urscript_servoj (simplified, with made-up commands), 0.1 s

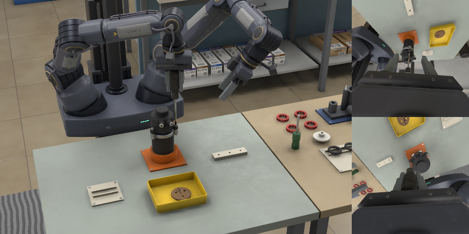R joints -22 52 52 62 -47 100 -94, 432 106 282, 1 0 -100, -33 -94 0, 29. L joints 26 31 29 65 -2 98 -108, 486 250 270, -19 -54 -82, 94 -34 0, 61. Torso joints 531. Base. Camera 1968 -352 1146, -82 24 -52, 30 95 -2
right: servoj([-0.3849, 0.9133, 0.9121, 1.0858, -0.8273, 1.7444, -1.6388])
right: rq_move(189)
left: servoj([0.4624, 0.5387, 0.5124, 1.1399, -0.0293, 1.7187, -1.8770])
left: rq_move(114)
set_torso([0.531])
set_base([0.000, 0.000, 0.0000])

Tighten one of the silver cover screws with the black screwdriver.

right: servoj([-0.3833, 0.9174, 0.9093, 1.0896, -0.8277, 1.7392, -1.6345])
right: rq_move(212)
left: servoj([0.4619, 0.5395, 0.5122, 1.1378, -0.0295, 1.7201, -1.8768])
set_base([0.000, 0.000, 0.0001])
